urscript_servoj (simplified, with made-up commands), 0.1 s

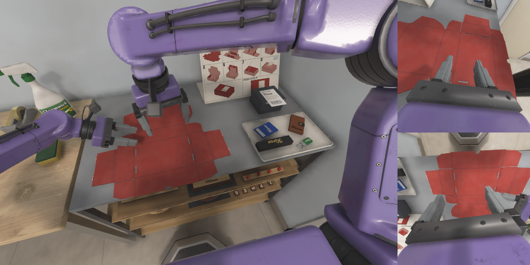R joints 147 7 57 92 -5 -96 79, 424 4 231, 1 -8 -100, -18 98 -8, 94. L joints 100 61 69 98 -11 -60 115, 524 144 85, 3 -85 -53, -100 -4 0, 50. Torso joints 678. Base. Head -12 51. Camera 124 -16 549, 61 -13 -78, -21 -98 0
right: servoj([2.5712, 0.1255, 1.0028, 1.5979, -0.0899, -1.6842, 1.3793])
right: rq_move(0)
left: servoj([1.7417, 1.0607, 1.1972, 1.7020, -0.1995, -1.0442, 2.0039])
left: rq_move(119)
set_torso([0.678])
set_base([0.000, 0.000, 0.0000])
set_head([-0.2145, 0.8919])

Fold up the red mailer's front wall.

right: servoj([2.3819, 0.1184, 1.1239, 1.6868, -0.3976, -1.6959, 1.1408])
left: servoj([1.7435, 1.0612, 1.1974, 1.7028, -0.1993, -1.0453, 2.0059])
set_base([0.000, 0.000, -0.0002])
set_head([-0.2118, 0.8916])
